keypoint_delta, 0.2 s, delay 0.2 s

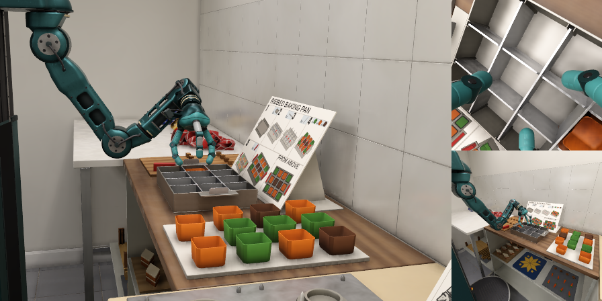R -78 316 1453, 11 90 -43, -23 44 87, 82, tips 0 -49 152, 43 25 153, -43 25 152. Base. Camera 424, 0 20 98, 100 -2 0

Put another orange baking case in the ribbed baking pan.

R505499375497504500498501512t500500500i500500500m500500500
